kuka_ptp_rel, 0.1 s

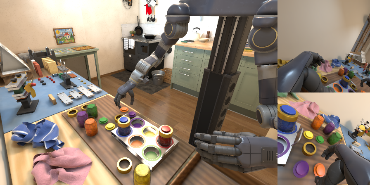R joints 96 40 -120 117 5 -68 52, 402 -249 68, 2 0 -100, 97 -24 2, 58, tips 15 10 124, 23 83 126, 6 83 125, -10 40 66, -21 39 60. L joints 88 22 -55 91 100 -84 -14, 434 252 237, 7 -92 -38, -95 6 -31, 77, tips 15 -1 124, 21 -93 126, 4 -92 125, -13 -93 122, -28 -94 107. Torso joints 640. Base. Camera 757 375 524, -52 -72 -47, -81 59 0

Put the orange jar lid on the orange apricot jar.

R: PTP_REL {A1 -0.26, A2 1.02, A3 -0.29, A4 -0.61, A5 -0.03, A6 0.46, A7 1.92}
R: GRIP(57.8)
L: GRIP(76.2)
